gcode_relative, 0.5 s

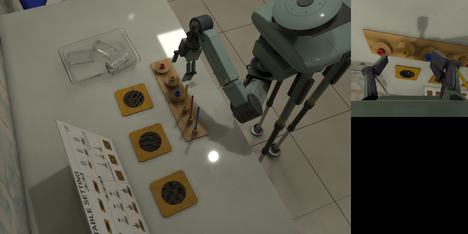R 588 -136 1152, 30 -6 -95, -2 100 -7, 100. Base. Camera 1055 649 2236, -26 -46 -85, -88 47 2

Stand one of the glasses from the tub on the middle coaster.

M100 (base) 2.0 -97.5 -2.4
